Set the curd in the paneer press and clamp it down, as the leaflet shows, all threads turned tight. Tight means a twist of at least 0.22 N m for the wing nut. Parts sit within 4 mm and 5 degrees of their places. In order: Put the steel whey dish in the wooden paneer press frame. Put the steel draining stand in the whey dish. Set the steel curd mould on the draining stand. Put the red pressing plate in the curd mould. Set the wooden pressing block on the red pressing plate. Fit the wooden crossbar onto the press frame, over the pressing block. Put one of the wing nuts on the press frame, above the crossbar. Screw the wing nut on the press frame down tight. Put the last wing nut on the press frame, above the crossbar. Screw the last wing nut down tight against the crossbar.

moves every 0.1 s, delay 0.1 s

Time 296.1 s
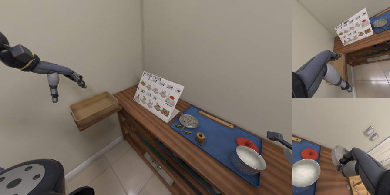C536 R640602284531595511589468531000t518542623i521555626m504550623r488548621l473550609e636560197 L423556336500600500458500409096t515512623i521394624m504394625r487393622l472396602e371540254 E525535

R525490455499505500500t494526487
R525491454
R525493453e472505445
R525495453500500499500e468508448
R524497453e465508451
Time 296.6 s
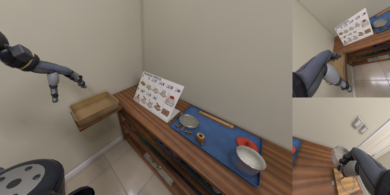C536 R654597259531595508592468523000t518542623i521555626m504550623r487548621l473550609e626560168 L423555336500600500458500409096t515512623i521394624m504394625r487393622l472396602e371540254 E525535

R525498453t493526487r501495498e464505458
R524500454e464504463
R522500457e467504470
R520500461e471504477
R518501466e476504483
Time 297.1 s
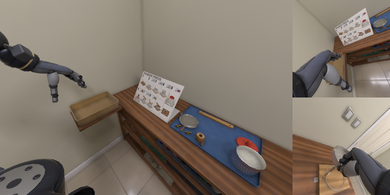C536 R667596234531595508592468523000t517542623i521554626m504550623r487548622l473550609e606563146 L423555336500600500458500409096t515512623i521394624m504394625r487393622l472396602e371540254 E525535

R514504473e481501487
R510508481500501499500t492525487
R506509489
R502508496
R501505499
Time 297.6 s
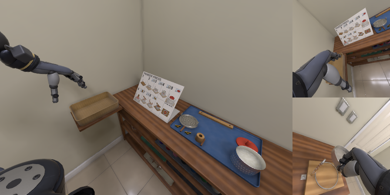C536 R674600220532594508592467522000t517541623i521554626m504550623r487548622l473550609e597565140 L423556336500600500458500409096t515512623i521394624m504394625r487393622l472396602e371540254 E525535

R500503500
hold
hold
Rt491525487m501494496l499501500
hold
hold
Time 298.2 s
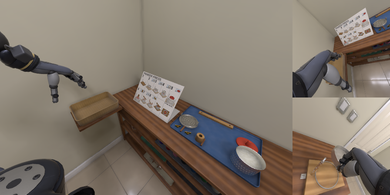C536 R675602220532594508592467522000t517541623i521554626m505550623r487548622l473550609e597565139 L423556336500600500458500409096t515512623i521394624m504394625r487393622l472396602e371540254 E525535

R501502500
R501504500
R501506500
R500509500
R500515500
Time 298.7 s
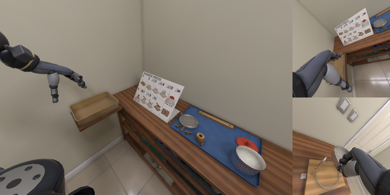C536 R675604220532594508592467522000t517541623i521554626m505550623r487548622l472551609e597565140 L423556336500600500458500409096t515512623i521394624m504394625r487393622l472396602e371540254 E525535

R500521500
R500529500500499500500e501509502
R500534500
R500534500
R499533499
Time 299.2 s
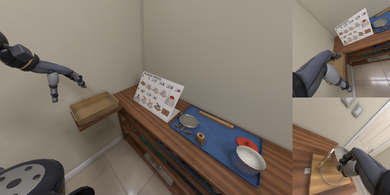C536 R675619220532595508592467523000t517541623i521554626m505550623r487548622l472551609e598568140 L423556336500600500458500409096t515512623i521394624m504394625r487393622l472396602e371540254 E525535

R499531499
R500527500
R500524501
R500521500
R499518499e501509503
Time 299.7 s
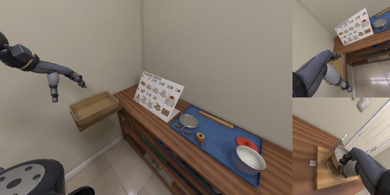C536 R675634220532594508592467523000t517541623i521554626m505550623r487548622l472551609e600572142 L423556336500600500458500409096t515512623i521394624m504394625r487393622l472396602e371540254 E525535

R499514500t491525488m500495497r501494497l501500500e500509502
R500511500e500508502
R500508500
R500505500
R500503499
